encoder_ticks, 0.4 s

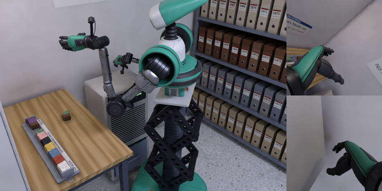R joints 3 26 -7 114 -26 -77 4, 475 -401 111, 3 -72 -69, 99 -7 12, 68, tips 15 5 125, 24 88 126, 7 88 125, -10 40 66, -21 39 60. L joints 40 12 5 136 26 -90 93, 492 173 520, 61 -78 -12, -78 -63 8, 96, tips 15 12 123, 21 -106 124, 4 -106 125, -13 -107 122, -28 -104 102. Torso joints 324. Base. Camera -251 1292 924, 27 -82 -51, -95 -31 -1
2085,2339,1969,3349,1755,1175,2097,68,15,5,125,24,88,126,7,88,125,-10,40,66,-21,39,60,2502,2184,2103,3595,2345,1022,3107,96,15,12,123,21,-106,124,4,-106,125,-13,-107,122,-28,-104,102,324,0,0,2048

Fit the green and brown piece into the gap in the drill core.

2083,2339,1970,3350,1755,1175,2097,68,15,5,125,24,88,126,6,88,125,-10,40,66,-21,39,60,2503,2184,2102,3597,2344,1020,3108,96,15,12,123,21,-106,124,4,-106,125,-13,-107,122,-28,-104,102,324,45,10,1902
